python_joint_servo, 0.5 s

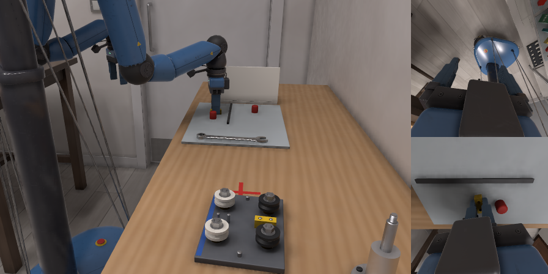R joints -8 6 95 0 -101 40, 471 -160 27, 0 0 -100, -53 -85 0, 15. L joints 10 -24 134 0 -111 -10, 276 250 87, 0 0 -100, 0 -100 0, 94. Torso joints 777. Base. Camera -268 -1132 427, 54 75 -38, 81 -58 0
right.servo_j([-0.140, 0.107, 1.661, 0.002, -1.767, 0.699])
right.gripper.move(0.015)
left.servo_j([0.173, -0.411, 2.341, 0.000, -1.930, -0.173])
left.gripper.move(0.094)
torso.move(0.777)
base.move(0.000, 0.000, 0.000)

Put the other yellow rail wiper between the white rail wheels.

right.servo_j([-0.044, 0.049, 1.916, -0.004, -1.963, 0.638])
right.gripper.move(0.000)
left.servo_j([0.171, -0.413, 2.343, -0.001, -1.930, -0.171])
